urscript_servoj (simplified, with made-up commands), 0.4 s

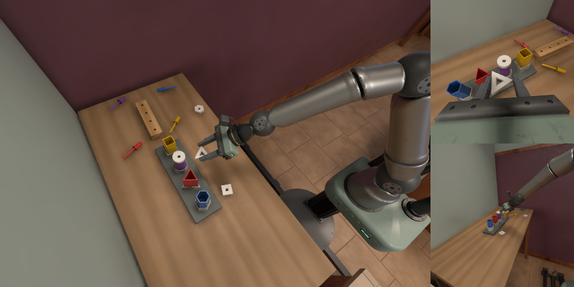R joints 72 28 36 106 37 3 121, 552 -412 157, 71 -32 -62, -42 -91 0, 45. Torso joints 492. Base. Camera 731 -121 788, -32 -40 -86, -84 53 6
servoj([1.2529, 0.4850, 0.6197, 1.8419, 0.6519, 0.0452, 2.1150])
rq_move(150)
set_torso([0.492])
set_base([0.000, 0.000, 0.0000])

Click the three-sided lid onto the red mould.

servoj([0.9176, 0.4728, 0.3393, 1.7869, 0.7253, 0.0154, 2.2110])
rq_move(176)
